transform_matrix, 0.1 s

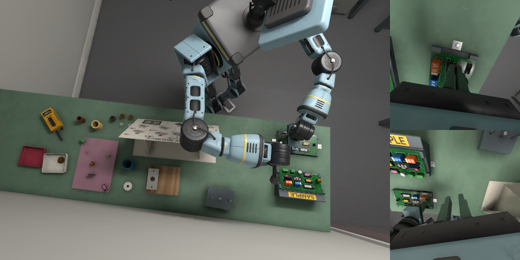R 520 -270 230, 0 -1 -100, -44 -90 1, 18. L 526 -53 45, 0 -1 -100, -70 71 0, 5. Base. Camera 425 -571 1302, -18 14 -97, 62 78 0
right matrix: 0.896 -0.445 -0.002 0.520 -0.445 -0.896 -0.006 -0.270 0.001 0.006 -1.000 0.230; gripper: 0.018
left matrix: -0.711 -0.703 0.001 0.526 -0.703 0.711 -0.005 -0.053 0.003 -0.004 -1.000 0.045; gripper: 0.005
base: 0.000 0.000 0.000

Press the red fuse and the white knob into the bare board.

right matrix: 0.896 -0.445 -0.003 0.522 -0.445 -0.896 -0.006 -0.270 0.000 0.006 -1.000 0.230
left matrix: -0.712 -0.703 -0.007 0.525 -0.703 0.712 0.000 -0.051 0.005 0.005 -1.000 0.027; gripper: 0.000
